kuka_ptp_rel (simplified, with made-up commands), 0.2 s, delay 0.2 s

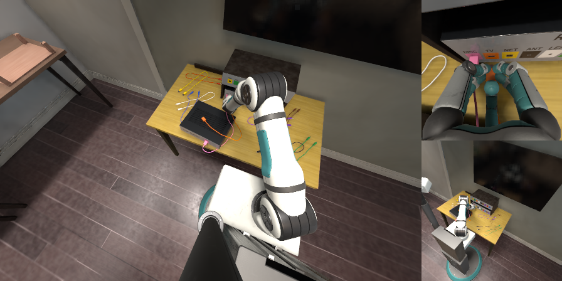R joints -33 59 93 48 -25 127, 701 329 816, 73 11 -68, -55 -51 -67, 18, tips 0 -17 147, 16 -5 147, 10 9 143, 12 -17 93, -16 -8 146. Torso joints 714. Base. Camera -1 212 1637, 39 16 -91, 37 -93 0

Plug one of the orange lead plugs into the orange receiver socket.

GRIP(2.9)
